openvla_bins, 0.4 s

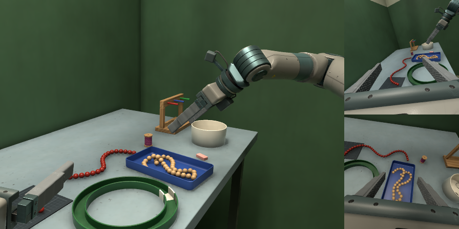R 31 24 832, -63 57 54, 51 -22 83, 100. L -237 77 463, 9 -19 98, 98 18 -6, 128. Camera 412, 3 -96 -27

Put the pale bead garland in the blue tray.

128 128 128 128 128 128 198 128 128 128 128 128 128 255
